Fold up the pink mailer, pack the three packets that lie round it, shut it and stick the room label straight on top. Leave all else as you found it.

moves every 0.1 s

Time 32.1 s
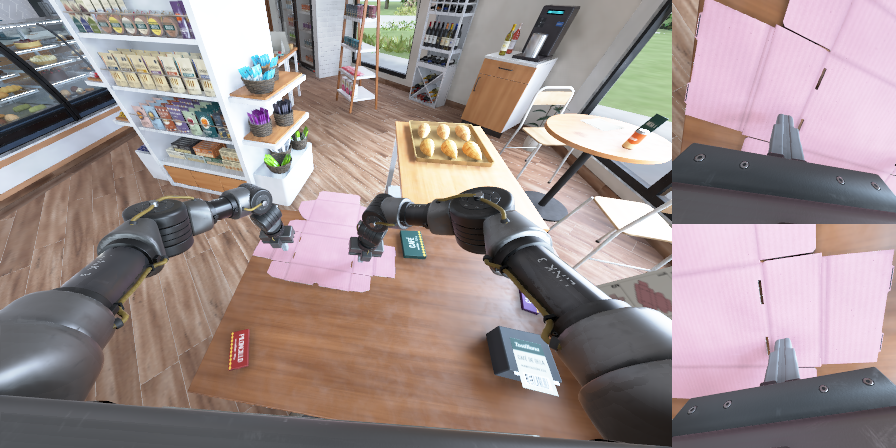C547 R526675365492598517600509496000e571574320 L454675378509598516600491496000e415582322

R504517522 L502517524
R502512509 L501512510
R500507501 L500507501
R499505498 L499505498
L499505497
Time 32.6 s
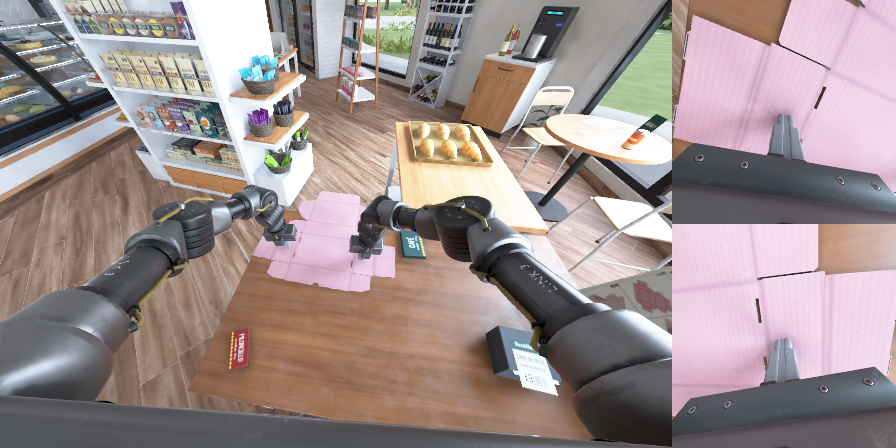C547 R527680372492598518600508496000e565579319 L454680385509598517600491496000e425584324

R499505496 L499505495
R498505492 L497505490
R497504486 L496505482
R496504479 L495505474
R496504474 L495505468
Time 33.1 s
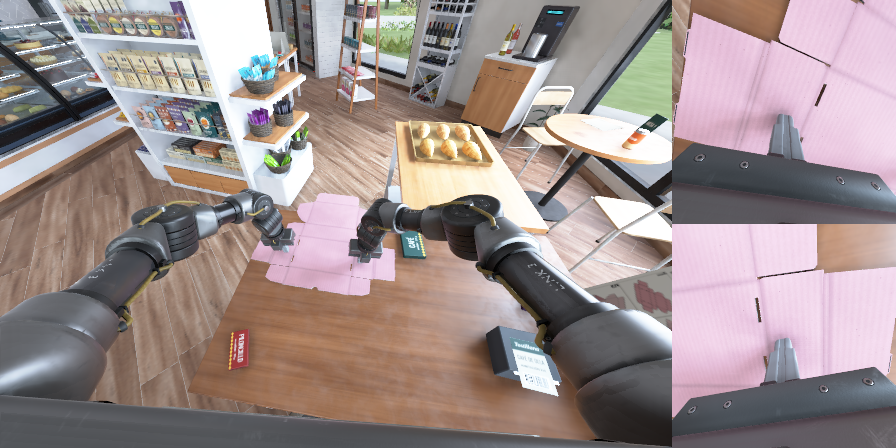C547 R526680366493598519600508496000e569578319 L453680379509598518600491496000e417585322

R498504472 L497505465
R500505472e515499499 L498505465
R502505472 L501505465
R504505471 L502505465
R505505471 L504505466
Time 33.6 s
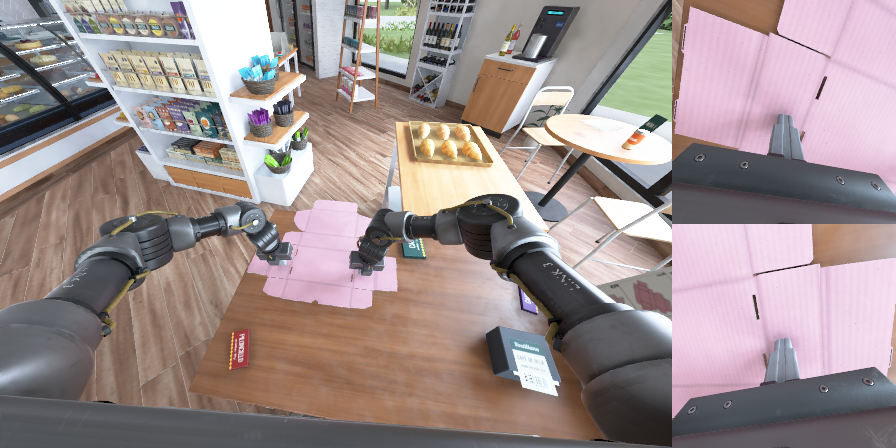C547 R526680355492598519600508496000e577577319 L453680365509598518600492496000e404587317

R506505471 L504505466
R507505470 L505505465e488504493
R507505471 L506505465
R508505471 L507505466
R508505471 L507505466
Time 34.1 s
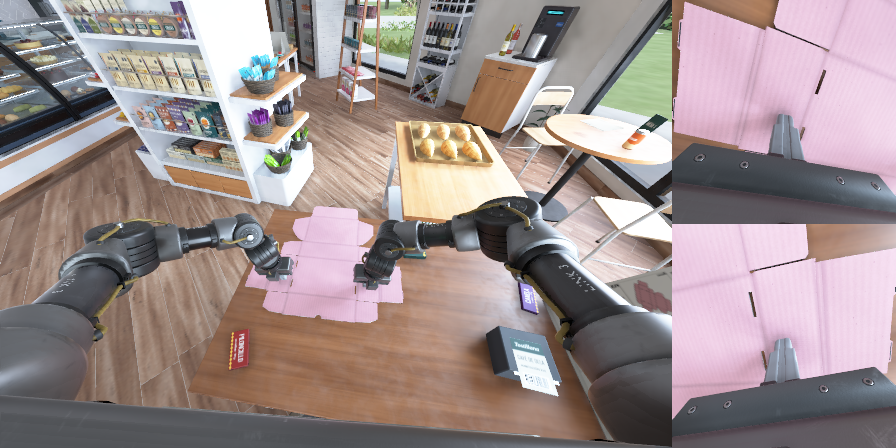C547 R529680343492598519600509496000e584578318 L456680350509598518600492496000e398588313

R508505471 L507505466
R508505471 L507505466
R507505476 L506505470
R507505479 L505505476
R505505485 L503505482
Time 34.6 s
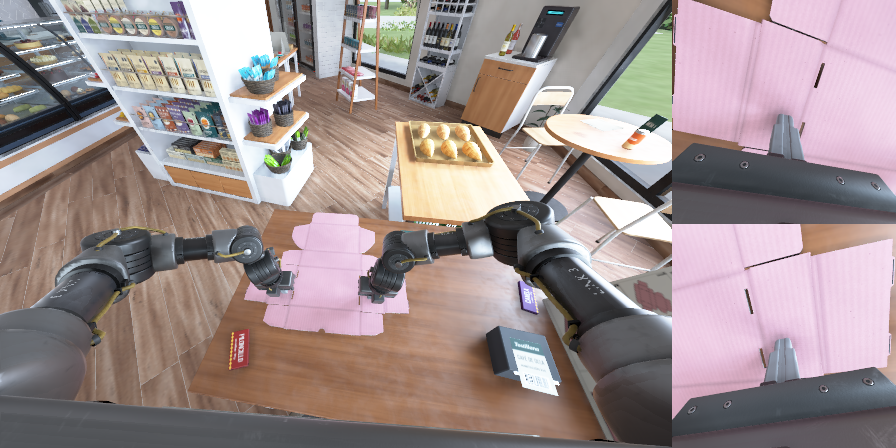C547 R532680331492598519600509496000e590579316 L459680336509598518600492496000e396591311

R504505488 L502505487
hold
hold
hold
R504485500497501500515e502484504 L497484500497501500515
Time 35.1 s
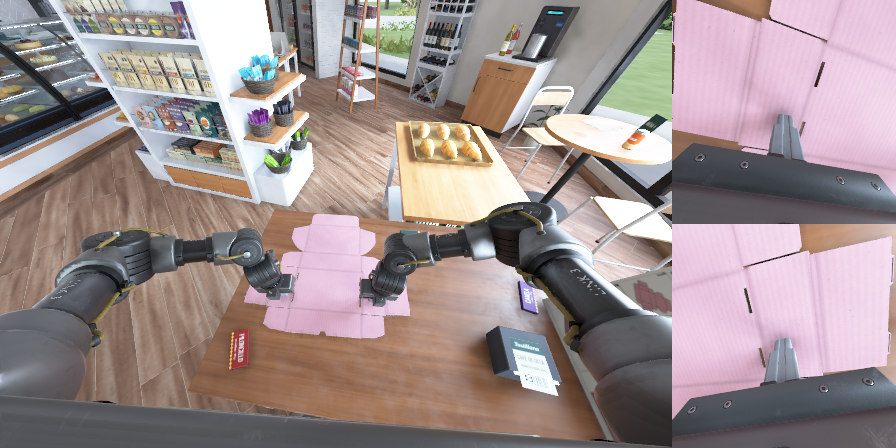C547 R533680330492598519600509496000e591579316 L459680334509598517600492496000e396591311

R508465503495501499530 L493464505495501501530
R512451512494501499500 L488450515495501502500e496459516
R516453516494500499540 L484452520494501502533e496451517
R521456522494500499532 L479456526494501502500e496447515
R523460525494501499533 L476460530494501502520e496450511
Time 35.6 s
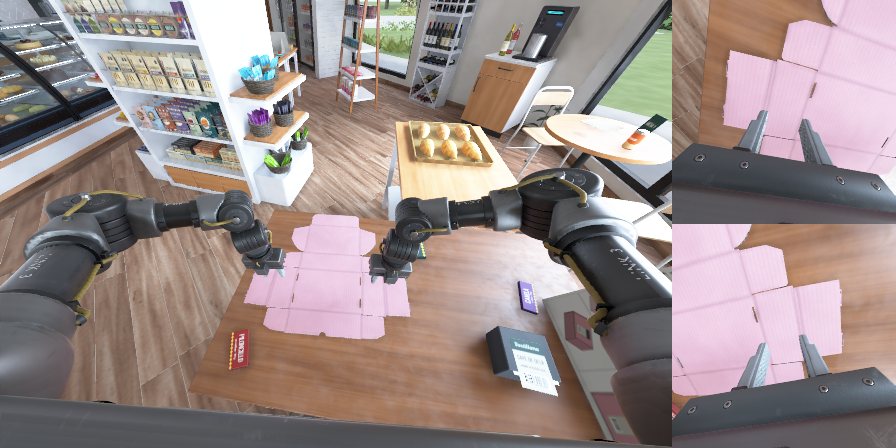C547 R540659336494599509600507494049e596562318 L451659343507599508600494494052e394573317

R526463528494501498500 L474464532494502502500e498456508
R526467528494501499513 L475467533494502502511e501460506
R521473524495500499500 L479474528e505469507
R517481518 L484481522497500501500e506474505
R511489512498500499500 L489489513498500501500e505482503
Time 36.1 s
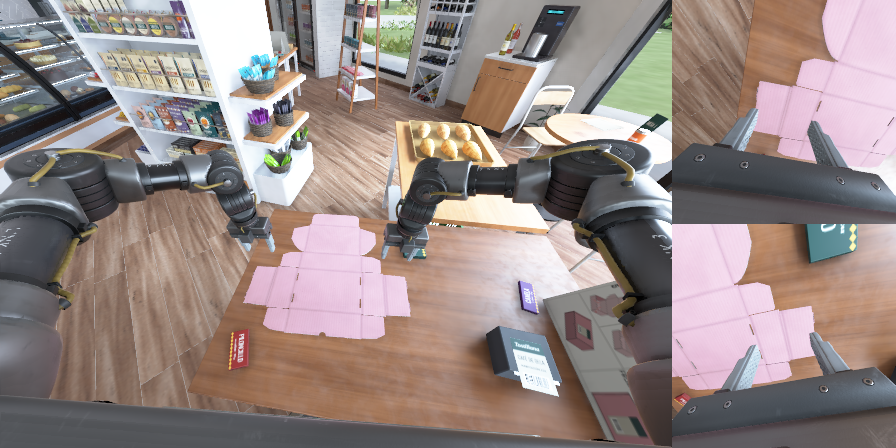C547 R551645348495600501600505493070e600550317 L441645356505600500600495493070e394555320

R507494507 L493493508e503490502
Le501497501
L499500501
R500500500
hold
hold
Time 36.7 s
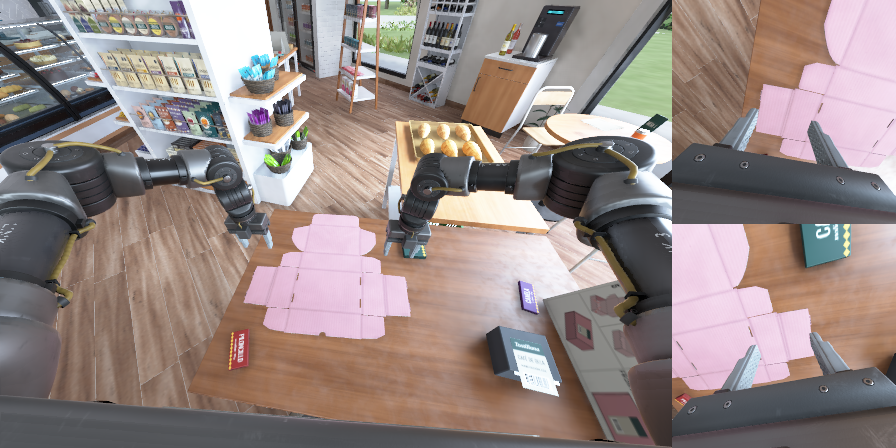C547 R552644349496600500600504493070e600549318 L440644358504600500600496493070e395551321

R486510510500500500510 L518510507500501500510
R471522520500500500520 L534520515500501500520
R465533524500500501500 L542531518
R469538522500501501519 L538536518500500500520
R474543517 L532543514
